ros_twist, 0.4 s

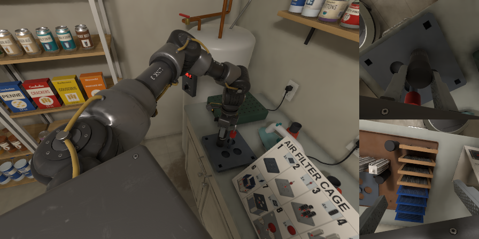R 342 -390 1238, 0 0 -100, 0 100 0, 110. L 585 382 998, 0 0 -100, 91 42 0, 38. Base. Head 54 43. Camera 99 67 1586, 43 59 -69, 81 -59 0

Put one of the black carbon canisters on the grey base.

right_twist: {linear: {x: 0.000, y: 0.000, z: 0.000}, angular: {x: 0.00, y: 0.00, z: 0.00}}
right_gripper: {position: 0.110}
left_twist: {linear: {x: -0.003, y: 0.000, z: -0.008}, angular: {x: 0.00, y: 0.00, z: 0.00}}
left_gripper: {position: 0.028}
cmd_vel: {linear: {x: 0.000, y: 0.000}, angular: {z: 0.000}}
head: {pan: 0.00, tilt: 0.00}
